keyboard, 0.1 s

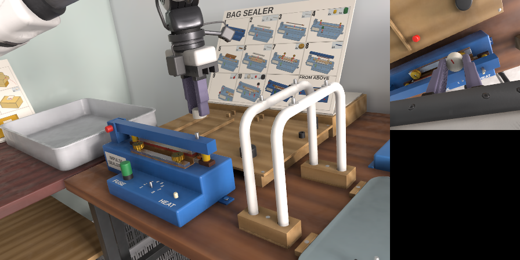R -24 202 700, 1 100 0, 56 0 -83, 26. Base. Camera 328, -5 33 94, 99 15 0

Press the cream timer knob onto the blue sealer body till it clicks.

> a20 s12 e1 x26
